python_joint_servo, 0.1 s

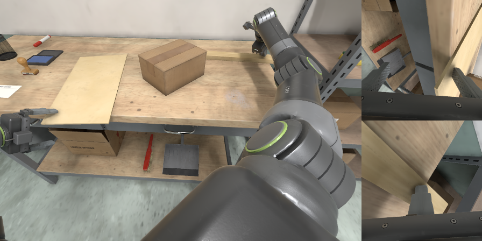R joints 30 75 47 32 -80 -38, 421 -868 937, 2 -60 -80, 2 -80 60, 0. L joints 47 6 72 54 -84 40, 685 41 867, 29 -75 -59, 21 -56 80, 110. Torso joints 601. Camera 112 -54 1311, 50 -44 -74, -66 -75 0
right.servo_j([0.531, 1.317, 0.817, 0.560, -1.401, -0.659])
right.gripper.move(0.000)
left.servo_j([0.816, 0.112, 1.252, 0.934, -1.464, 0.693])
left.gripper.move(0.110)
torso.move(0.601)

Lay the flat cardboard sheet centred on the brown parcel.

right.servo_j([0.347, 1.388, 0.991, 0.687, -1.468, -0.478])
left.servo_j([0.820, 0.110, 1.239, 0.916, -1.475, 0.693])
